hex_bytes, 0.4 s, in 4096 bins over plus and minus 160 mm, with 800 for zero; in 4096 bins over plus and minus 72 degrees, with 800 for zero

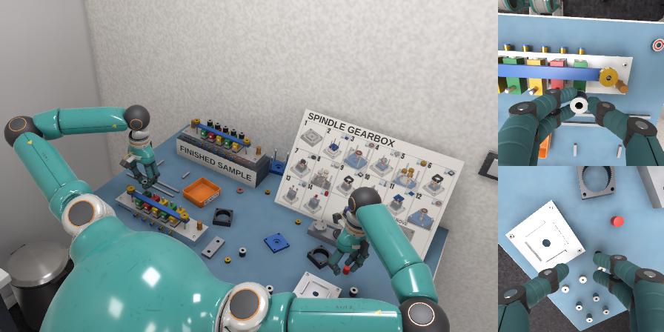R 311 900 736, 0 100 0, 88 0 48, 28, tips 0 -23 145, 12 22 147, -12 22 147. L -269 902 1043, 0 100 0, -86 0 52, 10, tips 0 14 145, 12 -13 147, -12 -13 147. Base. Camera 1014, 4 62 79, 100 -7 0

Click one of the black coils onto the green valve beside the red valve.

800800800800800800C658008008008008008008008008007F87FA835800800800FFF800800800800800800800800800800800800
